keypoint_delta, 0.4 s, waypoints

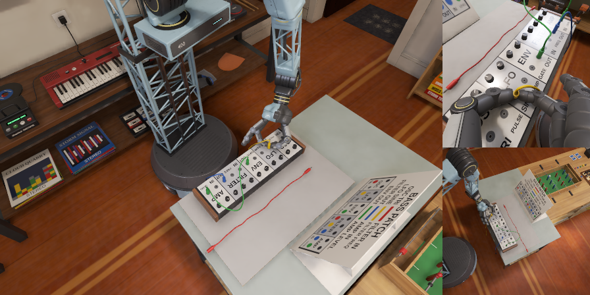R 138 916 638, -26 73 -63, -93 -1 37, 5, tips 0 -16 157, 30 95 176, 0 12 159, -30 94 177. Base. Camera 1787, -5 82 57, 100 6 0

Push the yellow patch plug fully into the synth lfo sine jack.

R498501502497500501506500497t500508495i500512494m500486491r500512494 B500500500
